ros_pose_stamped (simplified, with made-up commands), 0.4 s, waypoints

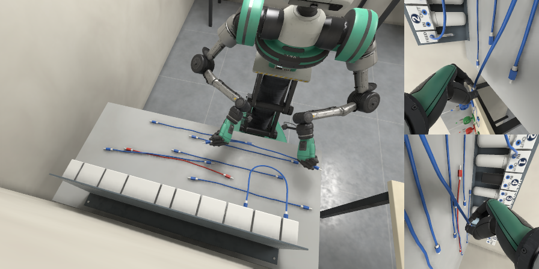R 467 -250 98, 25 -75 -62, 94 34 -2, 1, tips 16 35 124, 16 58 126, 6 45 62, -10 43 56, -22 42 51. L 461 212 97, 22 75 -62, -95 31 4, 2, tips 16 -36 124, 15 -60 126, 7 -45 63, -10 -42 56, -22 -42 51. Base. Camera 891 -154 1022, -43 -14 -89, -27 96 -2
right_pose: {position: {x: 0.4666, y: -0.2496, z: 0.0982}, orientation: {x: 0.512, y: 0.739, z: -0.260, w: 0.352}}
right_gripper: {position: 0.0013}
right_thumb: {thumb_x: 0.0160, thumb_y: 0.0353, thumb_z: 0.1242}
right_index: {index_x: 0.0157, index_y: 0.0581, index_z: 0.1262}
right_middle: {middle_x: 0.0065, middle_y: 0.0452, middle_z: 0.0623}
right_ring: {ring_x: -0.0101, ring_y: 0.0432, ring_z: 0.0556}
right_little: {little_x: -0.0219, little_y: 0.0417, little_z: 0.0507}
left_pose: {position: {x: 0.4615, y: 0.2116, z: 0.0969}, orientation: {x: -0.522, y: 0.732, z: 0.270, w: 0.343}}
left_gripper: {position: 0.0018}
left_thumb: {thumb_x: 0.0162, thumb_y: -0.0357, thumb_z: 0.1245}
left_index: {index_x: 0.0154, index_y: -0.0601, index_z: 0.1262}
left_middle: {middle_x: 0.0065, middle_y: -0.0449, middle_z: 0.0627}
left_ring: {ring_x: -0.0097, ring_y: -0.0424, ring_z: 0.0560}
left_little: {little_x: -0.0219, little_y: -0.0418, little_z: 0.0509}
base: {forward: 0.0000, left: 0.0000, turn_left: 0.000}

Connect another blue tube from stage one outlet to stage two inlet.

right_pose: {position: {x: 0.4678, y: -0.2353, z: 0.1429}, orientation: {x: 0.404, y: 0.811, z: -0.197, w: 0.375}}
right_gripper: {position: 0.0000}
right_thumb: {thumb_x: 0.0170, thumb_y: 0.0503, thumb_z: 0.1192}
right_index: {index_x: 0.0187, index_y: 0.0430, index_z: 0.1212}
right_middle: {middle_x: 0.0064, middle_y: 0.0452, middle_z: 0.0621}
right_ring: {ring_x: -0.0102, ring_y: 0.0435, ring_z: 0.0554}
right_little: {little_x: -0.0215, little_y: 0.0417, little_z: 0.0507}
left_pose: {position: {x: 0.4645, y: 0.1940, z: 0.1407}, orientation: {x: -0.410, y: 0.808, z: 0.206, w: 0.370}}
left_gripper: {position: 0.0000}
left_thumb: {thumb_x: 0.0162, thumb_y: -0.0507, thumb_z: 0.1185}
left_index: {index_x: 0.0184, index_y: -0.0451, index_z: 0.1202}
left_middle: {middle_x: 0.0065, middle_y: -0.0450, middle_z: 0.0628}
left_ring: {ring_x: -0.0107, ring_y: -0.0434, ring_z: 0.0560}
left_little: {little_x: -0.0215, little_y: -0.0416, little_z: 0.0514}
